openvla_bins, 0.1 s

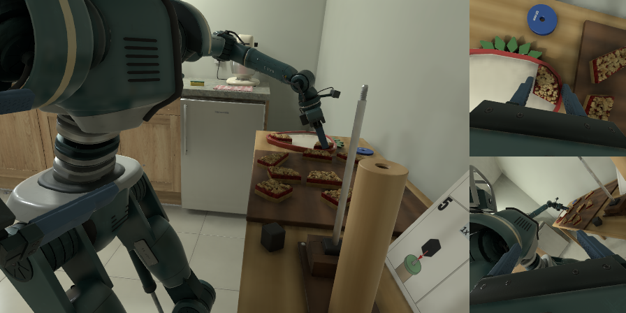R -158 -8 271, 43 -29 86, 69 71 -11, 110. L 291 -48 991, 38 89 25, -14 33 -93, 56. Base. Camera 314, 5 -94 -34

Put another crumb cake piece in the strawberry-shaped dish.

128 128 128 128 128 128 255 129 120 123 129 127 127 130 128 128 128
